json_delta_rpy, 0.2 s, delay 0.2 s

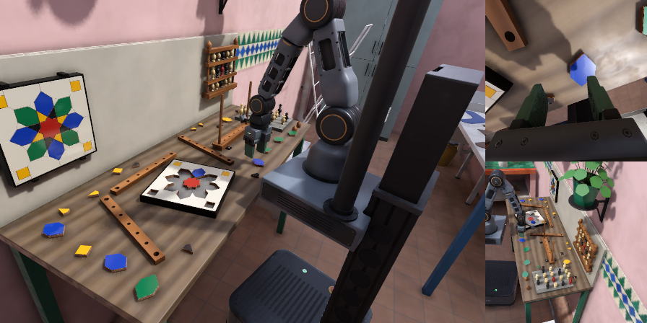R 338 16 68, 1 1 -100, -7 -100 -1, 57. Base. Camera -200 799 561, 52 -69 -50, -76 -64 10

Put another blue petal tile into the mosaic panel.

{"arm": {"position": {"x": 0.5, "y": -4.8, "z": -0.1}, "rotation": {"roll": -0.2, "pitch": 0.0, "yaw": -0.8}}}
